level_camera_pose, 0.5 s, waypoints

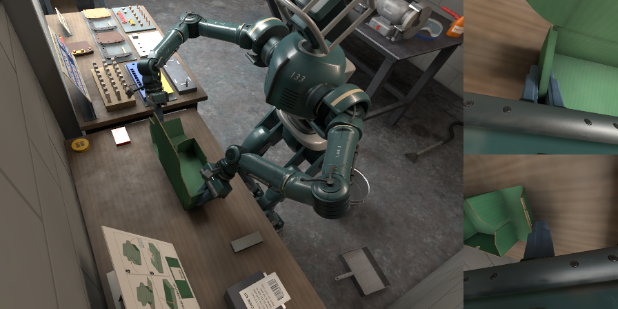R -168 808 800, 23 87 -43, -43 49 76, 0. L -1 834 489, -51 81 -29, -49 0 87, 9. Base. Camera 1647, 10 77 64, 99 -13 0
R458702450523587457457549576000 L500708372449581471451500587009 B500500500

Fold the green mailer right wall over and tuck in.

R461710445527582449459558571000 L500709373449581472451500587000
